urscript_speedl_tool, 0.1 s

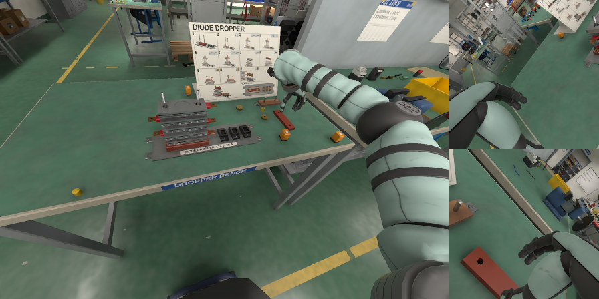R 297 335 528, 0 100 -1, 95 0 30, 49, tips 13 9 104, 20 70 106, 5 70 105. L -449 77 109, 0 100 0, 9 0 -100, 72, tips 12 3 105, 21 -82 105, 5 -82 105. Base. Camera 397, 7 76 65, 100 -9 0

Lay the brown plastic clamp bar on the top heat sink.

speedl(in_tool([-0.001, -0.003, 0.029, 0.00, 0.00, 0.00]), a=5) # right
rq_move(100) # right
set_thumb([0.000, 0.000, 0.000]) # right
set_index([0.000, 0.000, 0.000]) # right
set_middle([0.000, 0.000, 0.000]) # right
speedl(in_tool([0.000, 0.000, 0.000, 0.00, 0.00, 0.00]), a=5) # left
rq_move(26) # left
set_thumb([0.000, 0.000, 0.000]) # left
set_index([0.000, 0.000, 0.000]) # left
set_middle([0.000, 0.000, 0.000]) # left
set_base([0.000, 0.000, 0.00])
